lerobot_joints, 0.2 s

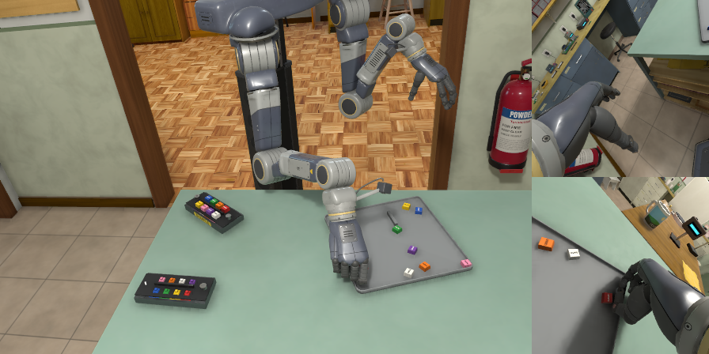R joints 38 25 -22 85 -7 -75 26, 527 -420 6, 0 0 -100, 74 -67 0, 3, tips 18 33 106, 18 59 108, 7 44 66, -9 40 59, -21 40 54. L joints -23 11 26 138 -3 -111 -6, 371 201 138, 0 0 -100, -100 0 0, 96, tips 15 12 123, 21 -106 124, 4 -106 125, -13 -107 122, -28 -104 102. Torso joints 558. Base. Camera 940 -1014 775, -62 56 -55, 72 68 -12
{"right_j1.pos": 38.3, "right_j2.pos": 25.1, "right_j3.pos": -21.7, "right_j4.pos": 85.5, "right_j5.pos": -6.5, "right_j6.pos": -75.3, "right_j7.pos": 25.9, "right_grip.pos": 3, "right_thumb_x.pos": 18.0, "right_thumb_y.pos": 33.4, "right_thumb_z.pos": 106.2, "right_index_x.pos": 18.3, "right_index_y.pos": 58.6, "right_index_z.pos": 107.9, "right_middle_x.pos": 6.6, "right_middle_y.pos": 43.5, "right_middle_z.pos": 66.4, "right_ring_x.pos": -9.5, "right_ring_y.pos": 39.8, "right_ring_z.pos": 59.1, "right_little_x.pos": -21.1, "right_little_y.pos": 39.6, "right_little_z.pos": 53.5, "left_j1.pos": -23.1, "left_j2.pos": 11.4, "left_j3.pos": 26.3, "left_j4.pos": 137.8, "left_j5.pos": -2.6, "left_j6.pos": -111.0, "left_j7.pos": -6.3, "left_grip.pos": 100, "left_thumb_x.pos": 15.1, "left_thumb_y.pos": 12.0, "left_thumb_z.pos": 123.1, "left_index_x.pos": 21.1, "left_index_y.pos": -105.7, "left_index_z.pos": 124.2, "left_middle_x.pos": 4.0, "left_middle_y.pos": -106.2, "left_middle_z.pos": 125.3, "left_ring_x.pos": -12.5, "left_ring_y.pos": -106.9, "left_ring_z.pos": 121.5, "left_little_x.pos": -28.1, "left_little_y.pos": -104.4, "left_little_z.pos": 102.2, "t1.pos": 558.5, "forward.pos": 0.0, "left.pos": 0.0, "turn_left.pos": 0.0}

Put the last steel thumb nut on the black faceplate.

{"right_j1.pos": 40.2, "right_j2.pos": 26.3, "right_j3.pos": -23.1, "right_j4.pos": 87.7, "right_j5.pos": -5.2, "right_j6.pos": -78.2, "right_j7.pos": 25.2, "right_grip.pos": 0, "right_thumb_x.pos": 18.7, "right_thumb_y.pos": 39.0, "right_thumb_z.pos": 103.6, "right_index_x.pos": 19.4, "right_index_y.pos": 53.7, "right_index_z.pos": 104.9, "right_middle_x.pos": 6.6, "right_middle_y.pos": 43.5, "right_middle_z.pos": 63.4, "right_ring_x.pos": -9.5, "right_ring_y.pos": 40.8, "right_ring_z.pos": 57.1, "right_little_x.pos": -21.1, "right_little_y.pos": 40.6, "right_little_z.pos": 51.5, "left_j1.pos": -23.0, "left_j2.pos": 11.7, "left_j3.pos": 26.3, "left_j4.pos": 137.9, "left_j5.pos": -2.7, "left_j6.pos": -111.3, "left_j7.pos": -6.4, "left_grip.pos": 100, "left_thumb_x.pos": 15.1, "left_thumb_y.pos": 12.0, "left_thumb_z.pos": 123.1, "left_index_x.pos": 21.1, "left_index_y.pos": -105.7, "left_index_z.pos": 124.2, "left_middle_x.pos": 4.0, "left_middle_y.pos": -106.2, "left_middle_z.pos": 125.3, "left_ring_x.pos": -12.5, "left_ring_y.pos": -106.9, "left_ring_z.pos": 121.5, "left_little_x.pos": -28.1, "left_little_y.pos": -104.4, "left_little_z.pos": 102.2, "t1.pos": 557.6, "forward.pos": 0.0, "left.pos": 0.1, "turn_left.pos": 0.0}
